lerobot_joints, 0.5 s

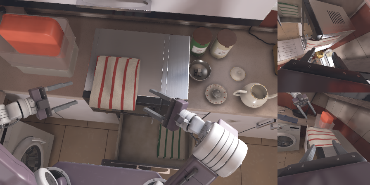R joints 33 32 134 82 68 -21, 420 -125 1267, 47 79 -39, 81 -22 54, 68. L joints 41 31 131 77 68 -19, 420 189 1267, 53 -74 -42, 79 26 55, 68. Torso joints 914. Camera 158 -109 2122, 32 4 -95, 10 -99 0
{"right_j1.pos": 33.0, "right_j2.pos": 32.1, "right_j3.pos": 133.9, "right_j4.pos": 82.3, "right_j5.pos": 68.4, "right_j6.pos": -21.1, "right_grip.pos": 62, "left_j1.pos": 41.3, "left_j2.pos": 31.0, "left_j3.pos": 131.2, "left_j4.pos": 77.0, "left_j5.pos": 68.0, "left_j6.pos": -18.7, "left_grip.pos": 62, "t1.pos": 913.6}

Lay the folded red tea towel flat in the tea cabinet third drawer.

{"right_j1.pos": 38.0, "right_j2.pos": 46.6, "right_j3.pos": 141.0, "right_j4.pos": 83.7, "right_j5.pos": 73.3, "right_j6.pos": -63.2, "right_grip.pos": 66, "left_j1.pos": 48.8, "left_j2.pos": 43.6, "left_j3.pos": 140.8, "left_j4.pos": 79.5, "left_j5.pos": 71.0, "left_j6.pos": -62.0, "left_grip.pos": 66, "t1.pos": 913.6}
